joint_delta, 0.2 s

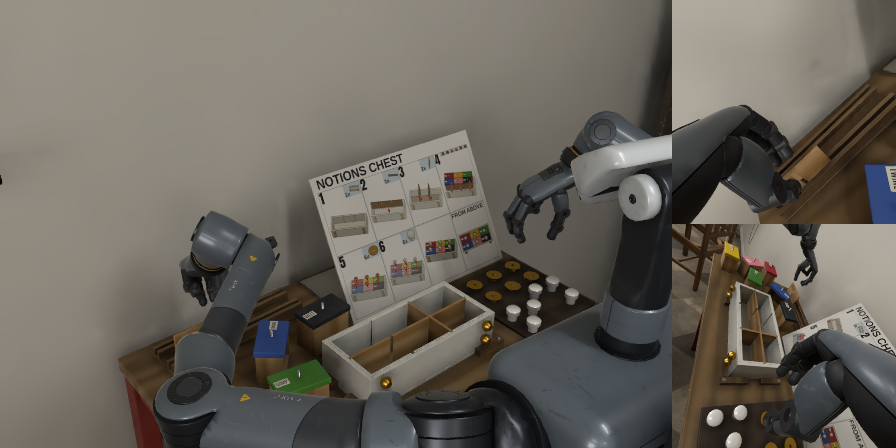R joints 12 82 9 110 112 -80 -35, 496 -351 209, 0 2 -100, 48 88 2, 43, tips 17 17 124, 26 77 125, 6 77 124, -13 40 67. L joints 63 55 -57 88 55 -64 47, 723 207 132, 0 -1 -100, -100 4 0, 26, tips 17 -26 123, 25 -68 124, 6 -68 125, -13 -40 66. Torso joints 586. Base. Camera -333 623 936, 73 -47 -50, -54 -84 0

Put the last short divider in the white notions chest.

R499500500500500500500501t500499500i500500500m500500500r500500499 L504497487453474495550499t500500500i500500500m500500500r500499499 B500500500
